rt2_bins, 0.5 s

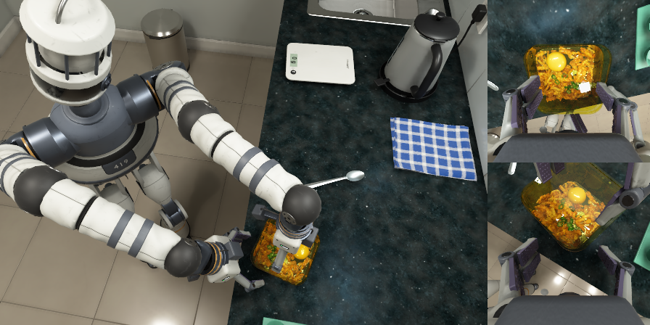R 515 130 936, 15 57 -81, 97 -26 0, 100. L 545 208 973, 0 0 -100, 48 -88 0, 94. Camera 693 -20 1766, -42 30 -86, 58 81 0

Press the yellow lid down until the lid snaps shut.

0 128 128 128 128 128 128 42 128 128 126 128 128 117 55
